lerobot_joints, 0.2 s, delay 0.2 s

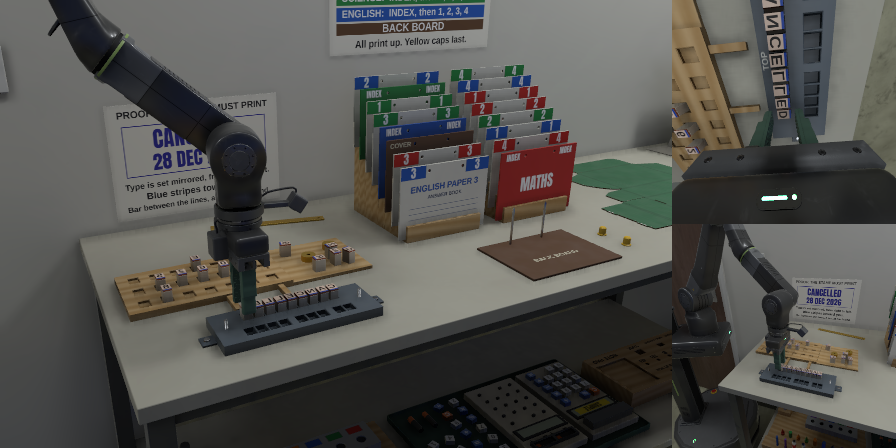R joints 35 47 84 0 49 -11, 453 -350 894, 0 0 -100, -40 -92 0, 31. Torso joints 481. Base. Camera -112 -1001 1343, 72 60 -36, 64 -77 0
{"j1.pos": 34.5, "j2.pos": 47.0, "j3.pos": 83.6, "j4.pos": -0.1, "j5.pos": 49.5, "j6.pos": -10.9, "grip.pos": 28, "t1.pos": 481.0, "forward.pos": 0.0, "left.pos": 0.0, "turn_left.pos": 0.0}

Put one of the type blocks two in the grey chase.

{"j1.pos": 29.8, "j2.pos": 48.6, "j3.pos": 75.4, "j4.pos": -0.6, "j5.pos": 56.1, "j6.pos": 13.1, "grip.pos": 28, "t1.pos": 480.9, "forward.pos": 0.0, "left.pos": 0.0, "turn_left.pos": 0.0}
